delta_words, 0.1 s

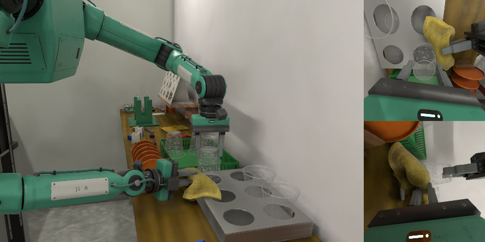R 33 373 821, 82 16 55, 13 -99 10, 16. L 88 312 867, 0 100 0, -100 0 -7, 59. Base. Camera 452, 0 23 97, 100 0 0

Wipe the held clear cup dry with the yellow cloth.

R left 3 up 9 away 11 tipaway 0 close 6 L left 1 down 3 tipaway 0 close 2 B500500500
